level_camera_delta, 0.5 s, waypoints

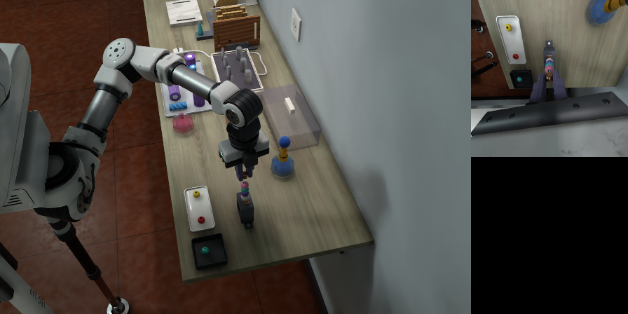R 1 837 668, 0 100 1, 91 -1 40, 15. Camera 1020, -2 76 65, 100 3 0

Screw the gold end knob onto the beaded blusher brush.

R500506500500500500495
